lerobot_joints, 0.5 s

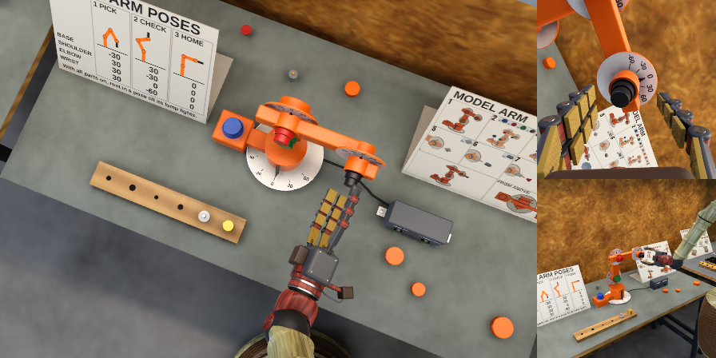R joints -32 -17 65 106 -138 61 88, 597 169 329, 99 -6 -16, 13 -27 95, 75. Torso joints 264. Base. Camera 405 253 1417, 16 6 -99, 36 -93 0
{"j1.pos": -32.4, "j2.pos": -17.3, "j3.pos": 65.2, "j4.pos": 106.3, "j5.pos": -138.2, "j6.pos": 60.9, "j7.pos": 88.3, "grip.pos": 57, "t1.pos": 263.7, "forward.pos": 0.0, "left.pos": 0.0, "turn_left.pos": 0.0}

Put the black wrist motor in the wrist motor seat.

{"j1.pos": -34.5, "j2.pos": -11.2, "j3.pos": 46.3, "j4.pos": 107.6, "j5.pos": -108.2, "j6.pos": 43.9, "j7.pos": 54.1, "grip.pos": 85, "t1.pos": 263.7, "forward.pos": -0.1, "left.pos": -0.1, "turn_left.pos": 0.0}
